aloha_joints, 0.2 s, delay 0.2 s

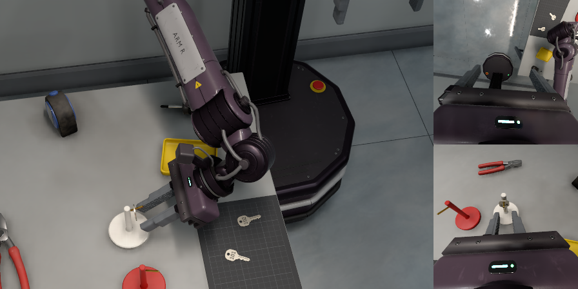R joints 41 32 -44 57 -21 -95 129, 585 -462 44, -3 -80 -60, -100 4 0, 26. L joints 130 -14 -118 61 -78 52 161, 504 -92 361, 0 0 -100, 0 -100 0, 110. Torso joints 811. Camera 1167 -551 1097, -54 19 -82, 26 96 4
[2.272, -0.245, -2.051, 1.066, -1.361, 0.901, 2.806, 1.00, 0.716, 0.553, -0.774, 0.995, -0.371, -1.665, 2.250, 0.24, 0.811]

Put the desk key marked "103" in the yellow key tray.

[2.272, -0.245, -2.051, 1.066, -1.361, 0.901, 2.806, 1.00, 0.716, 0.562, -0.776, 0.987, -0.368, -1.648, 2.246, 0.24, 0.811]
